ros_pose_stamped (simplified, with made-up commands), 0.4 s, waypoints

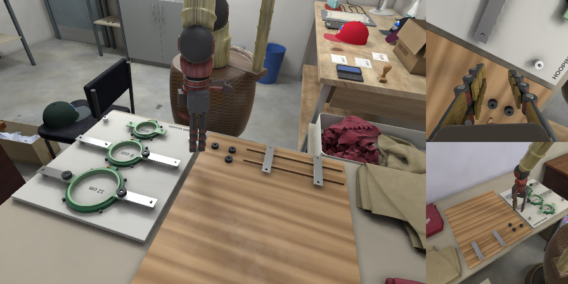R 406 246 94, 1 0 -100, -65 -76 -1, 38. Base. Camera 832 615 559, -62 -45 -64, -61 79 4
pose: {position: {x: 0.4058, y: 0.2464, z: 0.0940}, orientation: {x: -0.939, y: 0.344, z: -0.005, w: 0.001}}
gripper: {position: 0.0383}
base: {forward: 0.0000, left: 0.0000, turn_left: 0.000}

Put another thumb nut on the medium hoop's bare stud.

pose: {position: {x: 0.3576, y: 0.3023, z: 0.0843}, orientation: {x: -1.000, y: -0.021, z: 0.000, w: 0.003}}
base: {forward: 0.0006, left: 0.0013, turn_left: 0.000}
